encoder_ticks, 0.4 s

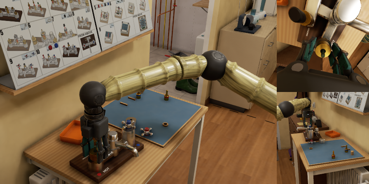R joints 113 16 69 67 116 86 -26, 903 -10 89, 1 0 -100, -95 31 -1, 50. Torso joints 461. Base. Camera 577 797 781, 19 -87 -46, -97 -23 3
3336,2229,2828,2809,3367,3025,1750,50,461,0,0,2048

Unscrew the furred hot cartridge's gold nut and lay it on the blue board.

3373,2214,2757,2811,3431,2986,2284,50,461,0,0,2048
